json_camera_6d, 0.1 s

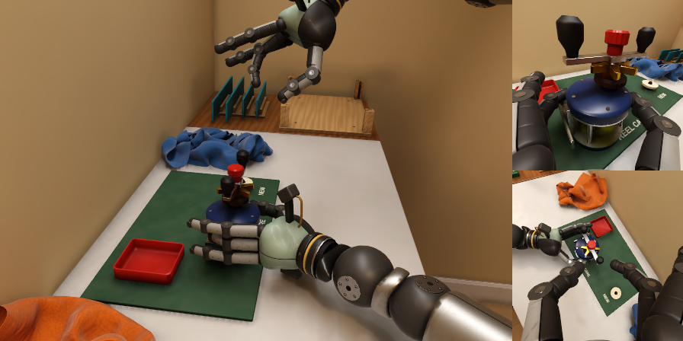R 24 -135 680, -53 85 -3, -79 -47 39, 36, tips 0 -28 145, 23 103 129, 0 26 147, -23 103 129. L -34 77 696, -73 -25 64, 68 -30 67, 80, tips 0 51 145, 23 -78 145, 0 -46 147, -23 -78 145. Base. Camera 447, 3 -90 -44
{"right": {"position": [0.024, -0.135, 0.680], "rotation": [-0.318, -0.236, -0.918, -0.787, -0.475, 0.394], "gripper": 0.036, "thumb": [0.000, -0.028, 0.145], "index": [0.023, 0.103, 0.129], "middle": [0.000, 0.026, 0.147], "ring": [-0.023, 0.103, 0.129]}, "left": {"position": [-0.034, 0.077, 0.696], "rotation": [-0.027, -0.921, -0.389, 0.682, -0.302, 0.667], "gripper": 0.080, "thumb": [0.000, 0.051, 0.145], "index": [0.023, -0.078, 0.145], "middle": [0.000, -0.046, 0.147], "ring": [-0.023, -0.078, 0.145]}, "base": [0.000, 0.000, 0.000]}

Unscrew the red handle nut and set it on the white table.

{"right": {"position": [0.020, -0.132, 0.669], "rotation": [-0.300, -0.205, -0.932, -0.809, -0.463, 0.363], "gripper": 0.037, "thumb": [0.000, -0.029, 0.145], "index": [0.023, 0.103, 0.129], "middle": [0.000, 0.025, 0.146], "ring": [-0.023, 0.103, 0.129]}, "left": {"position": [-0.034, 0.076, 0.696], "rotation": [-0.027, -0.921, -0.390, 0.682, -0.302, 0.666], "gripper": 0.065, "thumb": [0.000, 0.013, 0.138], "index": [0.023, -0.079, 0.145], "middle": [0.000, 0.011, 0.125], "ring": [-0.023, -0.079, 0.145]}, "base": [0.000, 0.000, 0.000]}
